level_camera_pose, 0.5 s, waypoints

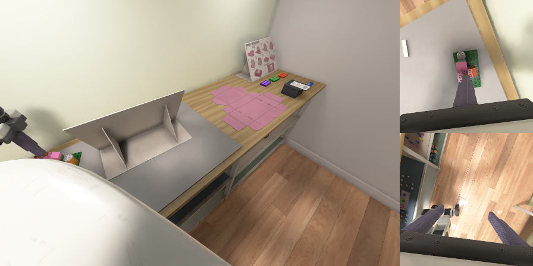R 443 262 -34, 0 100 0, 77 0 -63, 128. L -631 450 332, 0 100 1, -38 -1 93, 0. Base. Head 30 46. Camera 566, 0 72 70, 100 0 0
R611565241500600500577500437128 L342612333500600501462499593000 B500500500 E500500

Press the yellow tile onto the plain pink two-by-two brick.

R610565242500600500577500437128 L342613333500600500462500593000 E499500
